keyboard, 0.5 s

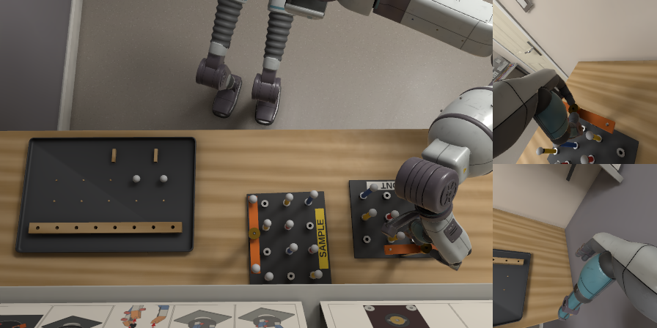R -646 838 318, 0 100 0, -47 0 -88, 119, tips 21 -14 152, 30 130 154, 6 130 155. L 396 1002 91, 0 100 1, -77 -1 63, 8, tips 24 -38 132, 26 -78 135, 9 -54 90. Camera 1154, 0 96 27, 100 0 0

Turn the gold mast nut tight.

L> a1 f1 s4 e51 j1 x8 thumb 0 -2 0 index 0 2 -1 middle 0 -1 -6
